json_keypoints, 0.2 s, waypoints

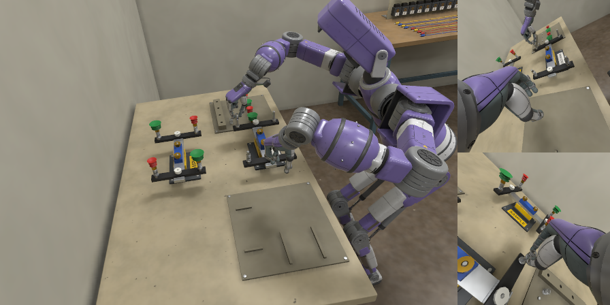R 580 -186 133, 7 -5 -100, 98 18 6, 6, tips 15 32 124, 16 59 126, 7 45 63, -10 43 56. L 506 247 196, 0 0 -100, -38 93 0, 42, tips 15 -18 124, 24 -75 126, 6 -75 125, -10 -40 66. Base. Camera 706 982 825, -5 -80 -60, -99 13 -9
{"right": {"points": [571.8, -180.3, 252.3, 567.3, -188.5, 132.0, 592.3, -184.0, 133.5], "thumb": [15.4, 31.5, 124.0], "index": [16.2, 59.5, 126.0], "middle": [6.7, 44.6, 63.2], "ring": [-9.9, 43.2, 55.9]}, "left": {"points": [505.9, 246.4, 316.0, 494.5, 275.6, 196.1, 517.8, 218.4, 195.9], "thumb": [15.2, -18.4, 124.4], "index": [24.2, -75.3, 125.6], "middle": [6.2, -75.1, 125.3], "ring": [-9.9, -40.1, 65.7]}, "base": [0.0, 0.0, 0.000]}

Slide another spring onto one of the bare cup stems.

{"right": {"points": [571.1, -180.4, 246.4, 569.4, -188.1, 126.2, 589.0, -184.6, 127.3], "thumb": [15.8, 39.8, 121.8], "index": [17.5, 49.8, 123.0], "middle": [6.7, 44.7, 63.2], "ring": [-9.9, 43.3, 56.0]}, "left": {"points": [505.8, 246.4, 316.0, 494.5, 275.5, 196.1, 517.7, 218.4, 195.9], "thumb": [15.1, -18.6, 124.3], "index": [24.2, -75.2, 125.6], "middle": [6.1, -74.9, 125.4], "ring": [-9.9, -39.9, 65.7]}, "base": [-0.2, 0.1, 0.000]}
